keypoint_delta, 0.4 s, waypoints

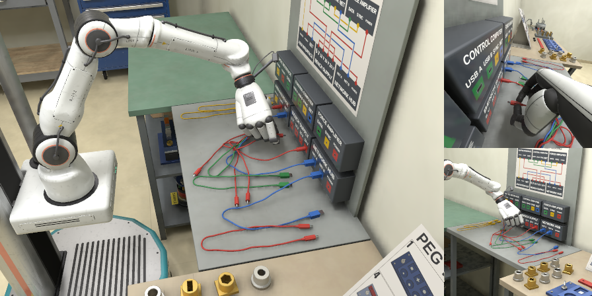R 153 728 962, 43 90 1, -2 2 -100, 0, tips 25 53 154, 26 80 156, 10 64 88, -15 62 78, -32 60 71. Base. Camera 775, -2 62 78, 100 3 0

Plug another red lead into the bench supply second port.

R511500502510494508512494508t502510496i502490495m500500501r500500501l501500500 B500500500
